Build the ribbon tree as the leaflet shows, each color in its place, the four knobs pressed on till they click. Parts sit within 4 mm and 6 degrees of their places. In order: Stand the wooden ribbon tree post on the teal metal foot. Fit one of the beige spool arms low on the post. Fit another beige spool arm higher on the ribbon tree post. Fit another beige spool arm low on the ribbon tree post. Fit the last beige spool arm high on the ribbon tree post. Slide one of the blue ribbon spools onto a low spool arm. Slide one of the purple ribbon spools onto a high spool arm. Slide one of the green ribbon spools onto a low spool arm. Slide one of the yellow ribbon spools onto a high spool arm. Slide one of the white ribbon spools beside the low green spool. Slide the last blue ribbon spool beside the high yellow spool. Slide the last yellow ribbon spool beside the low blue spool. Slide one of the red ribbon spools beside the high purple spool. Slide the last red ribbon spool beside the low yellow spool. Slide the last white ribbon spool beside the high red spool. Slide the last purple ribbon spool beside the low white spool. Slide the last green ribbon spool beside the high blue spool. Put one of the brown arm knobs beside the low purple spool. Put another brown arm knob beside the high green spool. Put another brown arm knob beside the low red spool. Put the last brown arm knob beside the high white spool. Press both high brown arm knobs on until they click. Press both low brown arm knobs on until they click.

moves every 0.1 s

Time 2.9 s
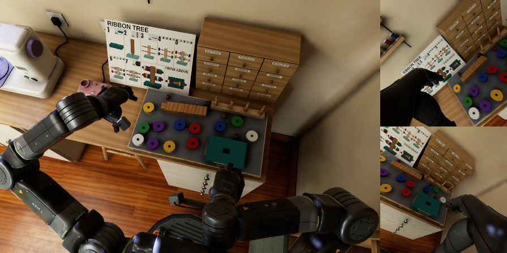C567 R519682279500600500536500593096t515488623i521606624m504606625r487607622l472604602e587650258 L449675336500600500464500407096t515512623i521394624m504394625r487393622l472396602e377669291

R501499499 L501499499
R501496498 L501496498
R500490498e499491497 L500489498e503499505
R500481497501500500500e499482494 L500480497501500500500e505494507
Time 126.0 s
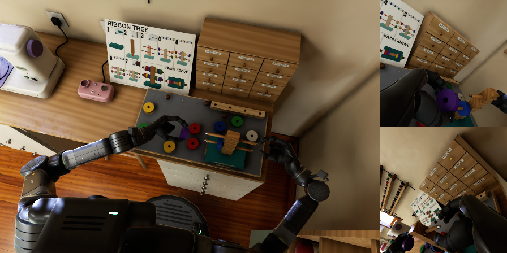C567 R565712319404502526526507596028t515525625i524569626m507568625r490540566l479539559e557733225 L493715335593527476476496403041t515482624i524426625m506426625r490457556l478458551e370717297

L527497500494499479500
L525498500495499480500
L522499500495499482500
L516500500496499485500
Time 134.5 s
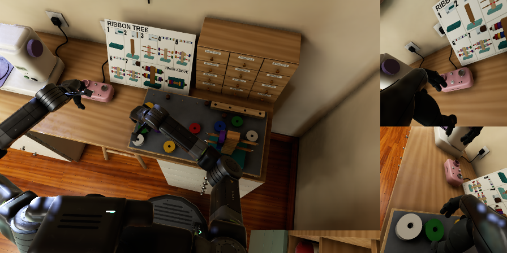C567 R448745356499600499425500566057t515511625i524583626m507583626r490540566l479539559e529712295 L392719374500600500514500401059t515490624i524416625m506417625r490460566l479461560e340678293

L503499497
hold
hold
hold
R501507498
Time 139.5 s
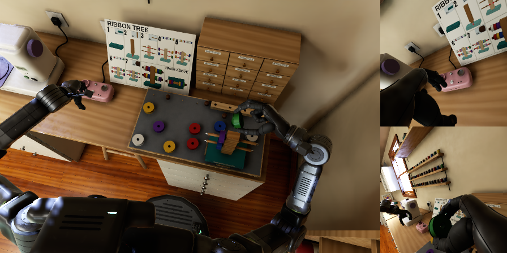C567 R540671326410543508489460591041t515519624i524576625m506575625r490542556l478541551e576716249 L392719373500600500514500401059t515490624i524416625m506417625r490460566l479461560e339677293

R554531486495506518500
R549539487495506517500
R545545489495505516500
R539551490494505515500
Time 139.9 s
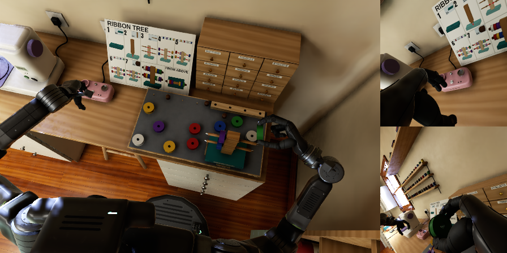C567 R558685321403522513505465594041t515519624i524576625m506575625r490542556l478541551e570724238 L392719373500600500514500401059t515490624i524416625m506417625r490460566l479461560e339677293

R534554492494505514500
R528558494495505513500
R523559495496505512500
R517561497495504510500
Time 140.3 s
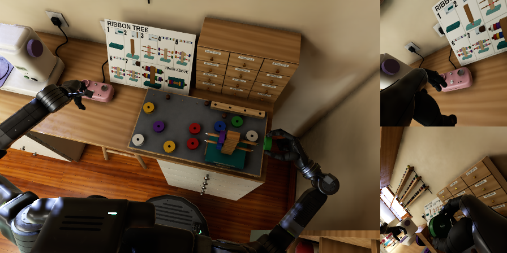C567 R568707319402506519517473595041t515519624i524576625m506575625r490542556l478541551e562730232 L392719373500600500514500401059t515490624i524416625m506417625r490460566l479461560e339677293

R512561498495504509500
R505558500496503507500
R499553502498502505500
R493540503499501502500
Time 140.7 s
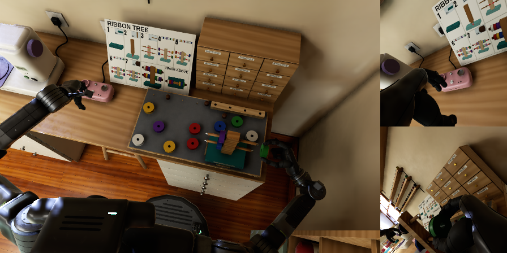C567 R570728319403498523522479595041t515519624i524576625m506575625r490542556l478541551e557733232 L392719373500600500514500401059t515490624i524416625m506417625r490460566l479461560e340677293

R489526504
R491512503
Rt504529492i497484497r500502500
R500500500
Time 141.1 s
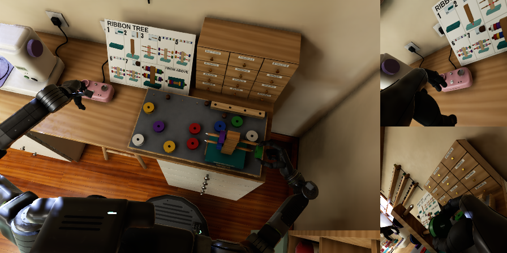C567 R567733320403498523523479595041t515519624i523576625m506575625r490543556l478541551e554734233 L392719373500600500514500401059t515490624i524416625m506417625r490460566l479461560e340677293

hold
hold
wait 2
R501500501t501529492
hold
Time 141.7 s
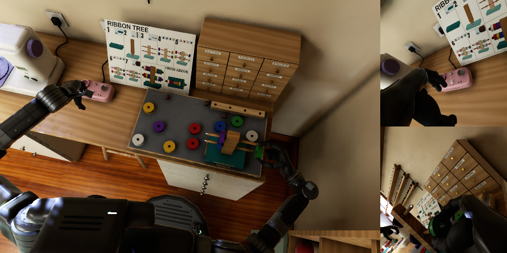C567 R568733320403499523523479595041t516519624i523576625m506575625r490543556l478541551e554734233 L392719373500600500514500401059t515490624i524416625m506417625r490460566l479461560e340677293

hold
hold
hold
R498499501500500501500
R496500501
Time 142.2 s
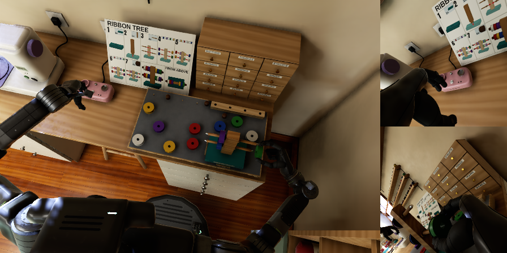C567 R567733320403498523523479595041t515519624i523576625m506575625r490543556l478541551e554734233 L392719373500600500514500401059t515490624i524416625m506417625r490460566l479461560e340677293

R494500501500499501500
R494500500
R494500501
R494500501t500529492
